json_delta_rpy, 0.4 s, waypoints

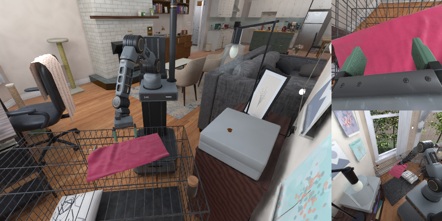R 618 -132 153, 67 15 -72, 22 -98 0, 90. Camera 1230 41 690, -85 5 -53, 5 100 1

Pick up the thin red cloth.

{"arm": {"position": {"x": 9.1, "y": -0.8, "z": -20.6}}}
